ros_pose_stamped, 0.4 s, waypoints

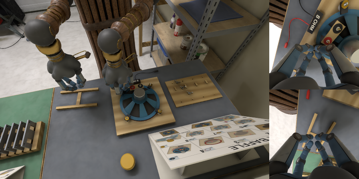R 382 -313 103, 0 0 -100, 76 -64 0, 17, tips 0 -18 179, 18 0 179, 0 18 178, -18 0 179. L 470 -113 65, 0 0 -100, 41 91 0, 14, tips 0 16 179, 15 1 178, -1 -17 178, -17 1 178. Base. Camera 860 -173 621, -53 18 -83, 39 92 -4
right_pose: {position: {x: 0.3817, y: -0.3134, z: 0.1027}, orientation: {x: 0.907, y: 0.422, z: 0.001, w: 0.000}}
right_gripper: {position: 0.0166}
right_thumb: {thumb_x: 0.0000, thumb_y: -0.0181, thumb_z: 0.1789}
right_index: {index_x: 0.0183, index_y: 0.0000, index_z: 0.1786}
right_middle: {middle_x: -0.0002, middle_y: 0.0180, middle_z: 0.1784}
right_ring: {ring_x: -0.0176, ring_y: 0.0001, ring_z: 0.1785}
left_pose: {position: {x: 0.4696, y: -0.1126, z: 0.0653}, orientation: {x: -0.212, y: -0.977, z: -0.001, w: 0.001}}
left_gripper: {position: 0.0136}
left_thumb: {thumb_x: 0.0000, thumb_y: 0.0165, thumb_z: 0.1790}
left_index: {index_x: 0.0152, index_y: 0.0006, index_z: 0.1776}
left_middle: {middle_x: -0.0008, middle_y: -0.0167, middle_z: 0.1781}
left_ring: {ring_x: -0.0169, ring_y: 0.0006, ring_z: 0.1782}
base: {forward: 0.0000, left: 0.0000, turn_left: 0.000}

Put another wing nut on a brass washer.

right_pose: {position: {x: 0.3822, y: -0.3113, z: 0.1028}, orientation: {x: 0.899, y: 0.437, z: 0.001, w: -0.001}}
right_thumb: {thumb_x: 0.0000, thumb_y: -0.0179, thumb_z: 0.1789}
right_index: {index_x: 0.0184, index_y: 0.0001, index_z: 0.1785}
right_middle: {middle_x: -0.0003, middle_y: 0.0184, middle_z: 0.1786}
right_ring: {ring_x: -0.0180, ring_y: 0.0002, ring_z: 0.1787}
left_pose: {position: {x: 0.4700, y: -0.1123, z: 0.0727}, orientation: {x: -0.212, y: -0.977, z: -0.001, w: 0.001}}
left_gripper: {position: 0.0189}
left_thumb: {thumb_x: 0.0000, thumb_y: 0.0192, thumb_z: 0.1789}
left_index: {index_x: 0.0184, index_y: -0.0002, index_z: 0.1778}
left_middle: {middle_x: -0.0002, middle_y: -0.0189, middle_z: 0.1781}
left_ring: {ring_x: -0.0188, ring_y: 0.0006, ring_z: 0.1783}
base: {forward: 0.0001, left: 0.0001, turn_left: 0.000}
